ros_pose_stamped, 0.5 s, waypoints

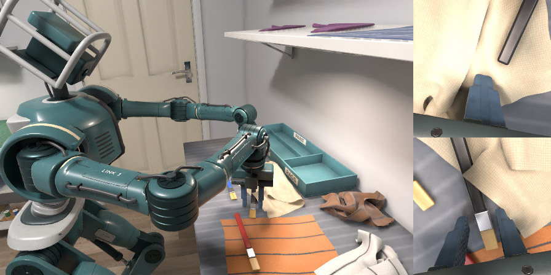R 526 -161 20, 0 2 -100, 94 -35 0, 34. L 591 -1 18, 15 -17 -98, -97 16 -18, 0. Base. Camera 345 -774 498, 9 92 -39, 99 -13 -7
right_pose: {position: {x: 0.5261, y: -0.1612, z: 0.0197}, orientation: {x: -0.822, y: -0.569, z: -0.006, w: 0.005}}
right_gripper: {position: 0.0335}
left_pose: {position: {x: 0.5911, y: -0.0007, z: 0.0179}, orientation: {x: -0.637, y: 0.763, z: -0.112, w: 0.004}}
left_gripper: {position: 0.0000}
base: {forward: 0.0000, left: 0.0000, turn_left: 0.000}

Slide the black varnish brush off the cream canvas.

right_pose: {position: {x: 0.5260, y: -0.1609, z: 0.0151}, orientation: {x: -0.822, y: -0.569, z: -0.007, w: 0.006}}
left_pose: {position: {x: 0.5912, y: -0.0007, z: 0.0127}, orientation: {x: -0.637, y: 0.763, z: -0.112, w: 0.004}}
left_gripper: {position: 0.0010}
base: {forward: 0.0000, left: 0.0001, turn_left: 0.000}
